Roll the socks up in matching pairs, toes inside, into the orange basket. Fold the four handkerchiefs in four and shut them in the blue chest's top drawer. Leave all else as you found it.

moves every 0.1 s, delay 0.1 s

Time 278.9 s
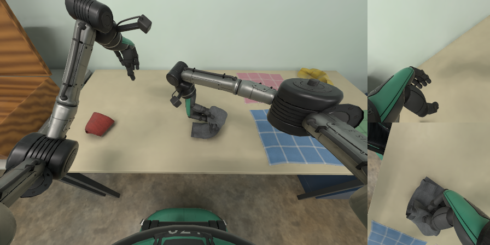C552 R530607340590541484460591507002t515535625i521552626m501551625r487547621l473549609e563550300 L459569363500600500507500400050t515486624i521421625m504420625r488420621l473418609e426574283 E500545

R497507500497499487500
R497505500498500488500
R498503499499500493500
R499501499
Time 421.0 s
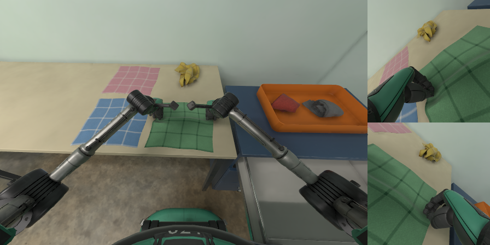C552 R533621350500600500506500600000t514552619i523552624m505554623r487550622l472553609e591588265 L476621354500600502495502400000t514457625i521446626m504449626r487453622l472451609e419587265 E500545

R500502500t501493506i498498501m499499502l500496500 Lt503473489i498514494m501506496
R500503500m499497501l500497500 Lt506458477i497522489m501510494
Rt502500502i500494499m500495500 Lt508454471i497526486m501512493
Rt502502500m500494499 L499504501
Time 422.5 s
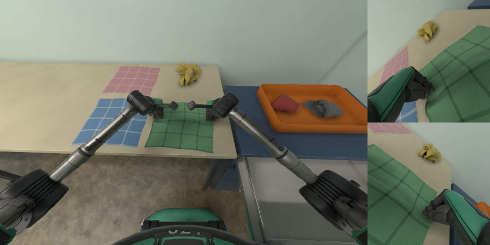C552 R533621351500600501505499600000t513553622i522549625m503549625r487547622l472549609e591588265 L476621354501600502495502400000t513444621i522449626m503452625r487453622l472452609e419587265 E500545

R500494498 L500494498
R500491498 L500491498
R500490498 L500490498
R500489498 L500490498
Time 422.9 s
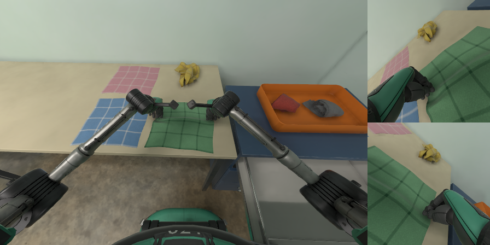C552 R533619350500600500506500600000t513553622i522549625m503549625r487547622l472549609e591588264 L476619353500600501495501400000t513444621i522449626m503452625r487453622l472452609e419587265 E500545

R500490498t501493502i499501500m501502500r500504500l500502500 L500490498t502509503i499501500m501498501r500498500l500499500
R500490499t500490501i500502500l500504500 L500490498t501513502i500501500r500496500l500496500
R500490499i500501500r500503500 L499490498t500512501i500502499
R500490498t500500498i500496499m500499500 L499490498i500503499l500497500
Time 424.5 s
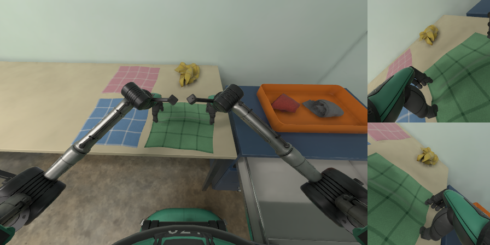C552 R533612348500600500506500600062t512507623i525584629m501585627r487583622l471584611e592587266 L476612351500600501494501400061t513493623i524419629m502415626r487418622l472417611e418586266 E500545

R500500498i498505498 Lt501500501
R500500498501501500500t501500501i498499499r500501500 L500500498i499494497
Rt501501500i499497498 L500501498500501500500t501499501i499498498
R500501499i499498499
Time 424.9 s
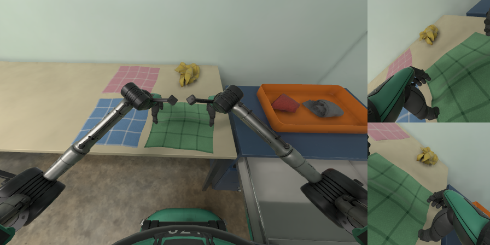C552 R533612347500600501507499600071t513504624i522591627m503589626r488589621l472590609e592587265 L476613351500600501494501400069t514496623i522411627m503412625r488411622l472410609e417586265 E500545

R499501498t501501500i499499499m501500499 L500500499t501499501i499501499
L500500499
L500500499501501500500
R500500499500501500500 L500500499
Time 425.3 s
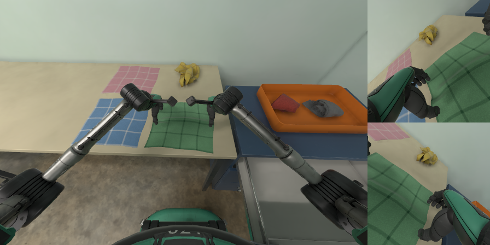C552 R533612347500600501507499600068t514505624i521588626m504589625r488589621l472590609e592587265 L476613350500600501493501400068t515495624i521412625m503412625r488411622l472410609e417586265 E500545

R500500498 L500500498
R499501498
R499501498 L500501499
L499501499
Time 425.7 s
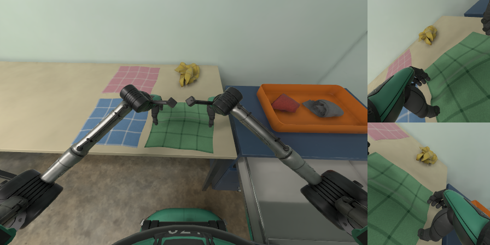C552 R533612346500600501508499600068t515505624i521588625m504589625r488589621l472590609e592588264 L476613350500600502492502400068t515495625i521412625m503412625r488411622l472410609e416586264 E500545

R500500498 L499501498500501500500
R500500498501501500500
L500500499
R500500499 L500500499
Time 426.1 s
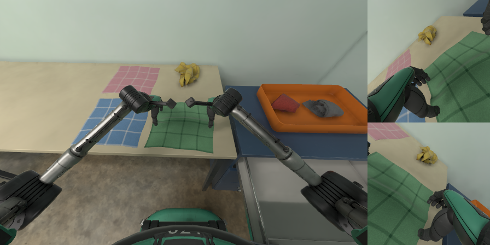C552 R533613345500600501508499600068t515505624i521588625m504589625r488589621l472590609e592588264 L476613349500600502491502400068t515495625i521412625m503412625r488411622l472410609e416586264 E500545

R499500499
R499501498 L500500499500501500500
hold
hold
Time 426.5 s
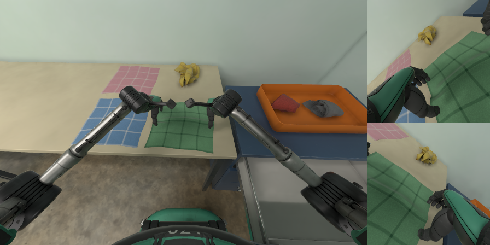C552 R532613345500600502509498600068t515505624i521588625m504589625r488589621l472590609e592588263 L476614349500600502491502400068t515495625i521412625m503412625r488411622l472410609e416586263 E500545

hold
R501505500 L500506499
R501511499500501499500 L500511499
R500514498 L500514499501499500500
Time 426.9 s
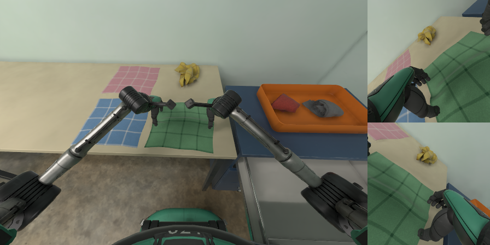C552 R532614345500600502509498600068t515505624i521588625m504589625r488589621l472590609e592588263 L476614349500600502490502401068t515495625i521412625m503412625r488411622l472410609e416586263 E500545

R500512498 L500512499
R500508499 L500508499
L500503500
hold
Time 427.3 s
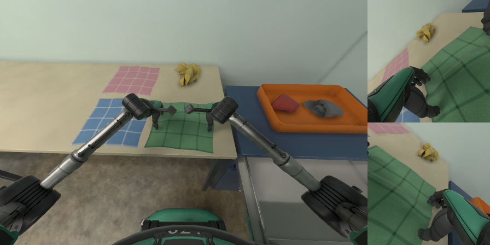C552 R533619344501600502510498599068t515505624i521588625m504589625r488589621l472590609e592589261 L476619348500600503491503400068t515495625i521412625m503412625r488411622l472410609e416588261 E500545

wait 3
L500500500
R500502500 L500502500
R500503500 L500503500
R500504499 L500503500
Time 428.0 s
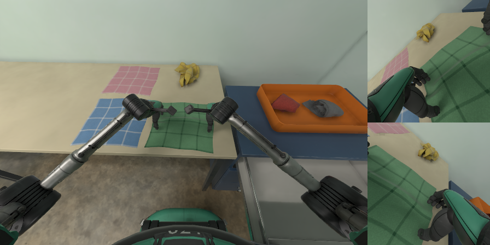C552 R533619344501600502510498599068t515505624i521588625m504589625r488589621l472590609e592589261 L476620349500600503491503400068t515495625i521412625m503412625r488411622l472410609e416588261 E500545

R500503499 L500503500
R500504500 L500504500
R500504500 L500504500
R500504500
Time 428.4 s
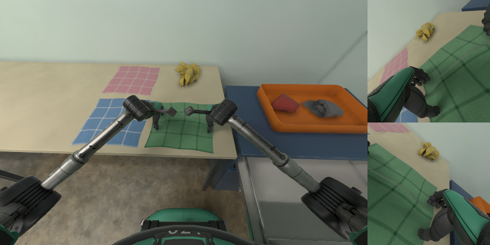C552 R533621344501600502510498599068t515505624i521588625m504589625r488589621l472590609e592590261 L476621349500600503491503400068t515495624i521412625m503412625r488411622l472410609e416588261 E500545

Rt501500501
Lt501500500
hold
hold
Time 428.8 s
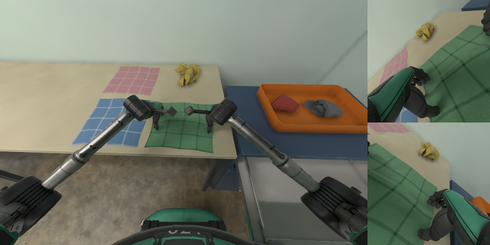C552 R532621345500600502510498599068t514505624i521588625m504589625r488589621l472590609e591590261 L476621349500600503491503400068t514495624i521412625m503412625r488411622l472410609e416588261 E500545

Rt501501500
L500504500
hold
hold
Lt502500500
R500503500t502501500
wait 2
L500504499500500500500
R500504500
R500504500500500500500 L500504500499500500500
R500504500499500500500t502501501 Lm501500500
L500505500
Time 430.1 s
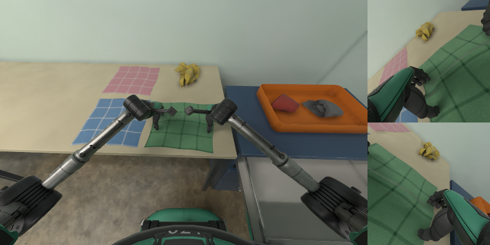C552 R533621345500600502510498600068t515505624i521588625m504589625r488589621l472590609e591590262 L476621349500600502491502400068t515494624i521412625m503411625r488411622l472410609e416588262 E500545

hold
R500505499m500500501
Rt501500500r500498500l500499500
Rt501504500i500497500m500498500r500494500l500495500
R500505500t501509500i500495500m500497500 Lt502500501
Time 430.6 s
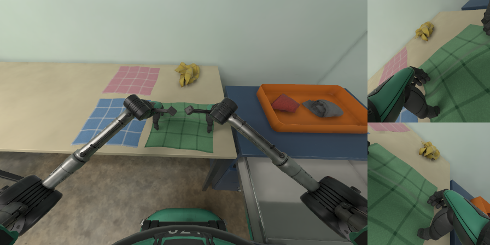C552 R533621345500600501510499600068t515505625i521588625m504589625r488588621l472590609e591590262 L476621349500600502491502400068t515495624i521412625m504412625r488411622l472410609e416588262 E500545

Rt501510500i500494500m500496500r500496500l500497500
Rt501508500r500497500l500498500
Rm500497500r500496500l500496500
Rt500504500i500499500m500497500r500496500l500496500
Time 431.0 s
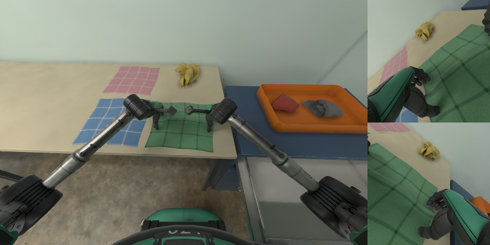C552 R532621345500600501510499600059t515509625i521582625m504586625r488582621l473584609e591590262 L476621349500600501491501400068t515494625i521412625m504411625r488411622l472410609e416588262 E500545

Rt500503500m500497500r500497500l500497500
Rt500502500r500498500l500498500 L500505500499500500500
R501504500499500500500 Lt500499500i500503500m500501500r500505500l500504500
R501504500498500500500r500499500 L500505500499500500500t500494500i500505500m500502500r500506500l500506500
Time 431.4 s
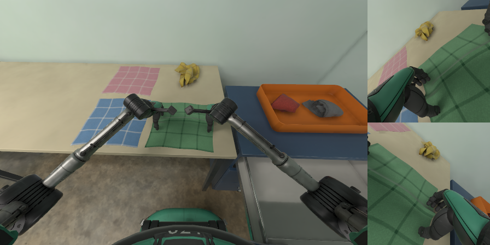C552 R532621345500600501510499600058t515509624i521581625m504583625r488578621l472580609e591590262 L476621349500600501491501400068t516495625i521412625m504412625r488411622l472410609e417588262 E500545

Rr500499500l500499500 L500505499498500500500t500490499i500506500m500503500
R500505500m500498500 Li500505500r500503500l500502499
Ri500499500r500499500l500499500 Lt500495499i500505500m500505500r500504500l500503500
Rr500499500l500499500 Li500505500m500506500r500506500l500505500
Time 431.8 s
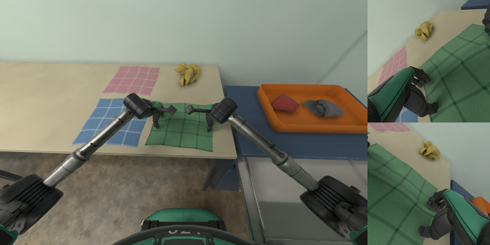C552 R532621345500600500510500600056t515511625i521581625m504582625r488577621l472579609e591590262 L476621349500600500491500400056t515486624i521417625m504414625r488418622l472416609e417588262 E500545

Li500505500r500506500l500505500
Rr500499500 Ll500504500
Lm500502501r500503500
Rt501506499i500497500m500498500 Lt500496500i500506500m500503500l500502500
R500505498t501521497i500490499m500494499 L500505498t501481498i500513499m500507500
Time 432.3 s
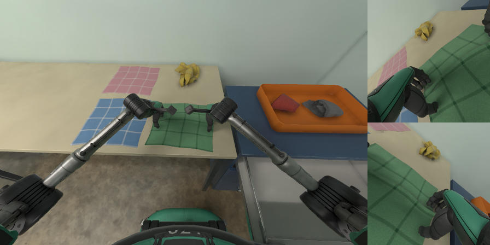C552 R532621345500600500510500600056t515511625i521580625m504582625r488576621l472578609e591590262 L476621349500600501491501400051t515486624i521419625m504419625r488425622l472423609e417588262 E500545

R500505497t503537491i500480497m500488498r500499500l500499500 L500505497t503465491i499521496m500512498r500502500l500502500
R500504496t504542485i499474494m500485497r500496500l500496500 L499505496t504463486i499524494m500514497r500504500l500504500
R500504496t499487503i500504502m500500502r500501500l501500500 L499505495t502480493i500515497m500511499r500508500l500508500
R500503497i500515503r500502500l500501500 L499503496t499500502i500505500m500506501r500509500l500509500
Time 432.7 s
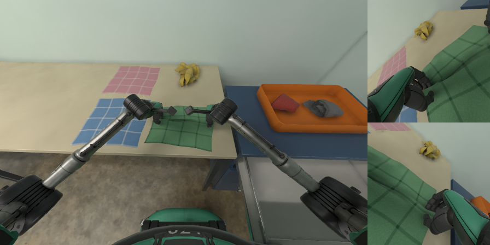C552 R532621344500600500510500600016t517539619i521567623m504573623r488575621l472577609e591590261 L476622348500600500491500400012t517459619i520436623m504429623r488427622l472425609e416588261 E500545

R500500500500500500500t498469507i501518503m500509503r500502500l500502500 L500500501500500500500t499504503i500504500r500508499l500508500
Rt499488502i501515502m500507502 Lt499501502i500506500m500504501r500507499l500507500
Rt500494501i501509501 Lt500498500i500506499m500504500r500505500l500505500
Rt500497500 Lt500496499i500506499m500503500r500504500l500504500
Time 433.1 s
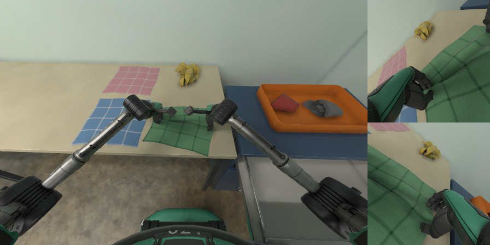C552 R532621344500600501510499600044t515518624i521577625m504576625r488576621l472578609e592590261 L476622348500600500490500400002t517457619i521442623m504438623r488438621l472436609e416588261 E500545

Lt500494499i500507499m500503500r500503500l500503500
Rt500499500i500501500m499501501 Lt500497500i500505499r500503500
Rt500501500 Lt499500500i500504499r500503500l500503500
Rt500498500i500503500m499505501r500504500l500504500 Lt499499500i499505499m500503500r500503500
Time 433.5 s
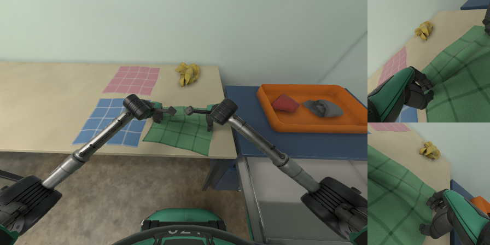C552 R532621344500600501510499600048t515515625i521581626m504577626r488576621l472578609e592590261 L476621348500600500491500400001t517457621i521443624m504440624r488442622l472440609e416588262 E500545

R500500500499501500500t500498500 Lt501486494i499512496m500506498
R500495499500502500500 Lt503472485i499519492m500509496
R499491500500502500500i500499499m500504500l500501500 Lt504468481i499521490m500510495r500502500l501502500
R498490500500502500500t500497500i500500499r500503500l500504500 Lm501511495
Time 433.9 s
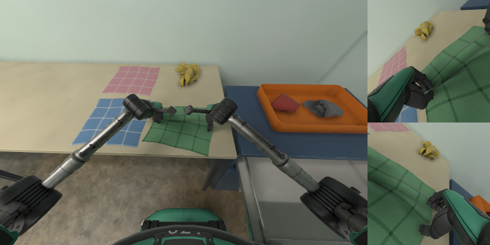C552 R532619343501600501511499599053t515514625i521583626m503582626r488580621l472581609e591590261 L476621348500600500491500400000t518457621i523444625m504443624r488445622l472443609e416588261 E500545

R498493499t500492500i500505500m501506499r500509500l500509500 Lt503468481i496522489m501511495r500503500l500502500
R499497498t500492500i500506500 Li498524489m501511495l500502500
R499500497 Lm500512495
R499501497r500502500 Lt504468481r500502499
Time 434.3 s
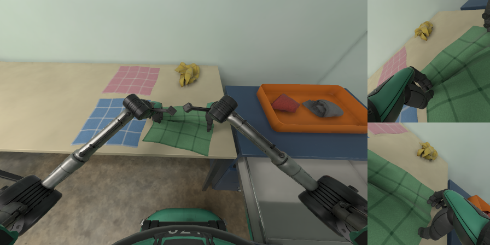C552 R532617343501600501513499599064t515508625i521587625m504587626r488587622l472590609e590590262 L476621348501600500490500400000t517456621i521443625m504443624r487447622l472445609e416588261 E500545

R499500497 Lt504467480i499526488r500502499l500501500
R499500497501501500500 Lm501512494r500503500l500502500
R498500497
R498501497500500500500
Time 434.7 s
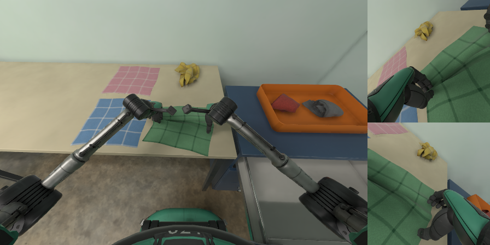C552 R531617341500600502514498599067t515506625i521588625m504588625r488589622l472589609e591590261 L476621348501600500490501400000t517456621i521443626m504444625r487448622l472448610e416588261 E500545

R499503498 Lt504466479r500502499
R500506499
R500507500
R500507500 Lm501513494
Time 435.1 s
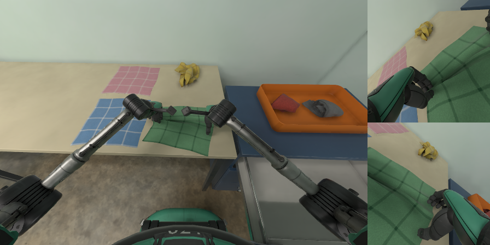C552 R531619341501600501513499599067t515506625i521588625m504588625r488589622l472589609e591591260 L476621348501600500490501400000t517456621i521443626m504444625r487449622l473448609e416588261 E500545

hold
R500502501 Li498527487
hold
hold
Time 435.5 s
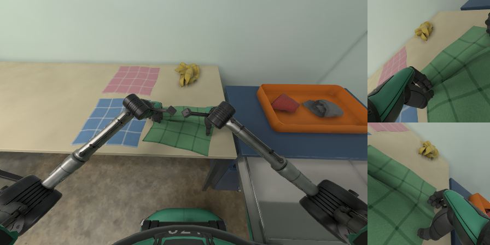C552 R531620341501600501513499599067t515506625i521588625m504588625r488589622l472589609e591591260 L476621348501600500490501400000t517457621i521443626m503445625r487449622l473448609e416588261 E500545

hold
R500502500
R500505500
R500507500
R500508500
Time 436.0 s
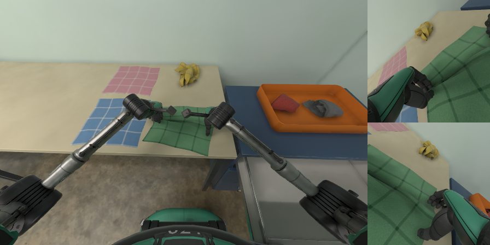C552 R531621341500600502513498599068t515505624i521588625m504588625r488589622l472589609e591591260 L476621348501600501490501400000t517457621i521443626m503445625r487449622l473448609e416588262 E500545

hold
Rm500501500
hold
Rt501501500
hold
R500507499
Rt501502500
Rm500501501
hold
Rm500501501
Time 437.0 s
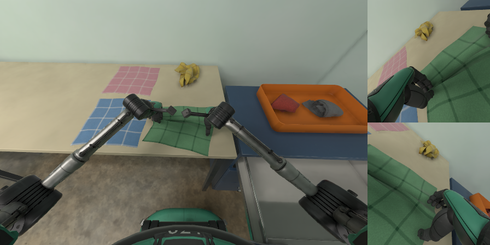C552 R531621341500600501513499599068t514505624i521588625m504588625r488589622l472589609e590591260 L476621348501600501491501400000t517457621i521443626m503445625r487450622l473448609e416588262 E500545

Rt502502501
Rm500502501
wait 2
Rt502503500i500497500m500499500r500498500l500499500
Rt501505500i500494500m500495500r500495500l500496500
Ri500494500l500497500
Ri500494500m500495500r500495500l499501499
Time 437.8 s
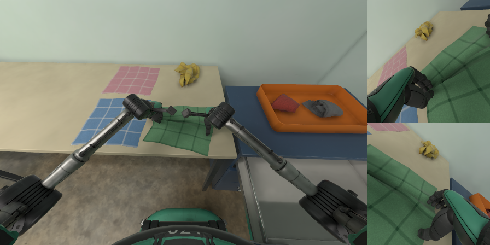C552 R531621341500600501513499599067t514505624i521586625m504588625r488588622l473587610e590591260 L476621349501600501491501400000t517457621i521443626m503445625r487450622l473448609e416588262 E500545

Ri500495500m500495500r500495500l499503498
Rt501506500i500495500m500495500r500495500
Ri500495500m500495500r500495500l499508498
Ri500495500m500495500r500495500
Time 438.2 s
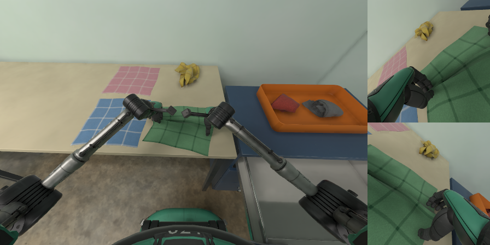C552 R531621341500600501513499599060t514506624i521578625m504582625r488580622l473582611e590591260 L476621349501600501491501400000t517457621i521443626m503445625r487450622l473448609e416588262 E500545

Rt501507500i500495500m500496500r500495500
Ri500495500m500496500r500495500
Rt501507500i500495500m500496500r500495500
Rt501507500m500496500r500495500
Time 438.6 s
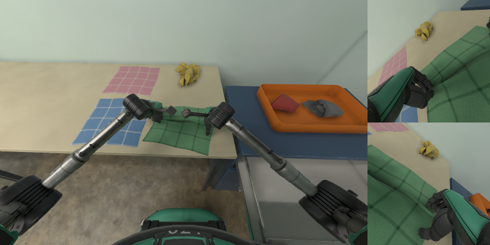C552 R531621341500600501513499599054t514507624i521574625m504578625r488575622l472590609e590591260 L476621349501600501491501400000t517457621i521443626m503445625r487450622l473448609e416588262 E500545

Rt501507500i500495500m500496500r500495500
Rt501507500m500496500r500495500
R501508500i500495500m500496500r500495500
Rt501507500i500495500m500496500r500495500
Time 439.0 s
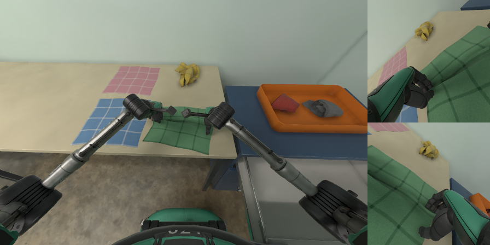C552 R531621341500600502513498599045t514510624i521570625m504572625r488567622l472590609e590591260 L476621348501600501491501400000t517457621i521443626m503445625r487450622l473448609e416588262 E500545

Ri500495500m500496500r500495500
R501507499t501507501i500495500m500496501r500495500
Ri500495500m500496501r500495500
R501508499t500507500i500494500m500495500r500495500
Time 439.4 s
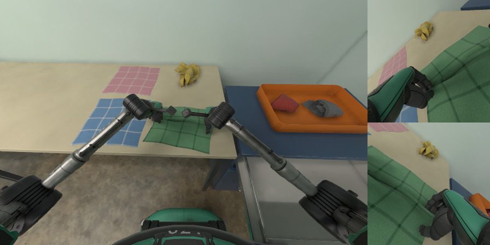C552 R531621341500600502513498599039t514513624i521566626m504567625r488562622l472590609e591591260 L476621349501600501491501400000t517457621i521443626m503445625r487450622l473448609e416588262 E500545

Rt500507500i500494500m500494500r500495500
R501508500t500503500i500494500m500495500r500495500
R501507500i500494500m500495500r500495500
Ri500494500m500495500r500495500
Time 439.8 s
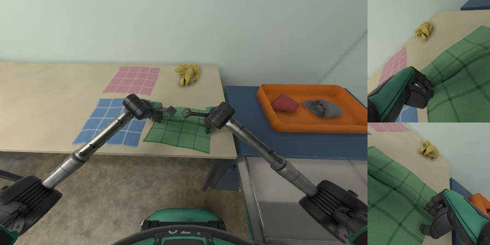C552 R531621341500600501513499599029t514516625i521558626m504560625r488555622l472590609e591591260 L476621349501600501491501400000t517457621i521443626m503445625r487450622l473448609e416588262 E500545

Ri500493500m500495500r500495500
Ri500493499m500494500r500495500
Ri500493499m500494500 Ll500501500
Rm500494500
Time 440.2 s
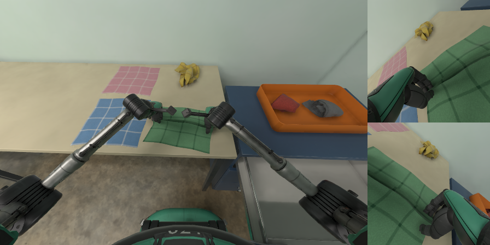C552 R531621341500600502513498599023t514515625i521552626m504555626r488549622l472590609e591591260 L476621348501600501491501400000t517457621i521443626m503445625r487450622l473448609e416588262 E500545

R501508500t501505500i499500500m500497500
Rt502521497i499494498m501497498
R501507500t504538489i498485492m501494495l500499500
Rt506549479i497477487m501489493l500498501
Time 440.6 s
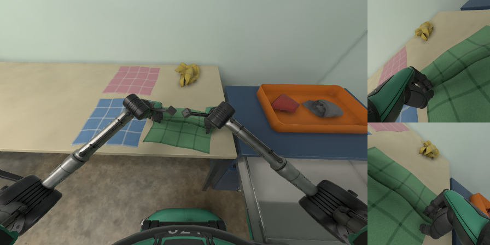C552 R531621341500600501513499599014t514518624i521546624m504548625r488547622l472590609e590591260 L476621349501600501491501400000t517457621i521443626m503445625r487450622l472449609e416588262 E500545

Rt505539481m501490495l500498501
R501506500l500497501
R501507500t505540480m501490495l501499500
hold
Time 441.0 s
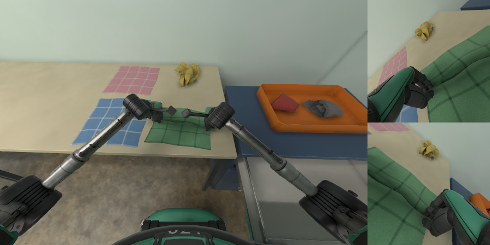C552 R531621341500600501513499599000t515530623i521543623m504545623r488547622l472587610e591591260 L476621348501600501491501400000t517457621i521443626m503445625r487450622l472449609e416588262 E500545

Rt506541480
Rt506541479
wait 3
R501503500 L500500499
R501499500 L500495498
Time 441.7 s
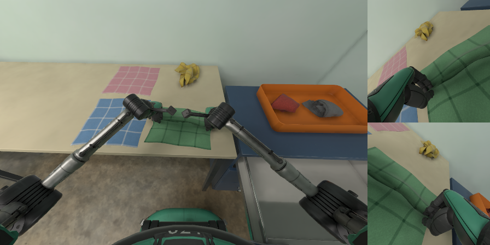C552 R531621341500600501513499599000t515531623i521544623m504545624r488546622l473585610e591591260 L476621348501600501491501400000t517457621i521443626m503445625r487450622l472449609e416588262 E500545

R501495501 L500492497
R501491500 L500489497t504465479
R500489499m501490494 L500489496
R500489500t505540479 L500489497
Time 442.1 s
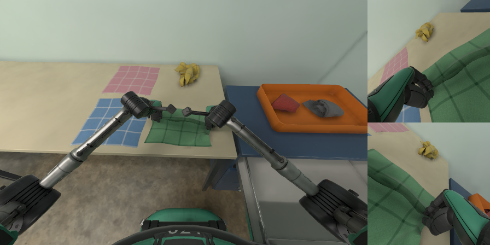C552 R531619340500600501513499599000t516532623i521545624m504544624r488546622l473585610e591591260 L476617347500600500491500400000t517456622i521442626m503445625r487450622l472449609e416588261 E500545

R500489501 L500490497t504465478i498528487m502513494r500502500
R500490500 L500491498
R500494500t505540479 L500494498
Li498529486m501514493r501502499l500501500
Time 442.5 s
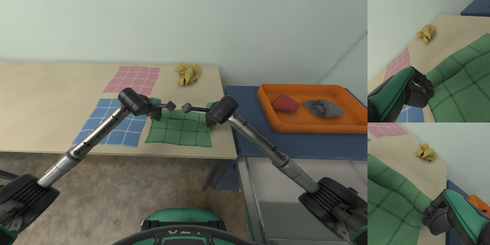C552 R531614340500600502513498599000t516532623i521545624m504544624r488546622l473585610e590590261 L476613346500600500491500400000t517457622i521442626m503445625r487450622l472449609e415587262 E500545

Lt504464477
hold
Lt504463477i498529486r500501500l500501500
hold
L500500500
Li498530486
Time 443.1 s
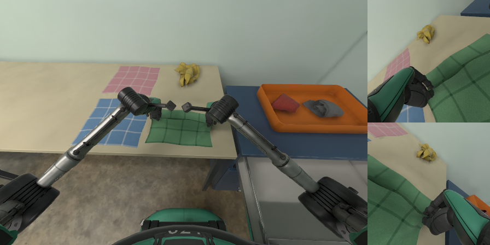C552 R531614341501600501513499599000t516532623i521545624m504545624r488546622l473585610e590590261 L476613345500600500491500400000t517456622i521443627m501446625r488453622l472451609e415587262 E500545

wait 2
L500501500i498530485
R500503501500499500500 L500504501m504513493
R500507502 L500509502
R500509503500498500500 L500511503501500500500
R500509504 L500511503
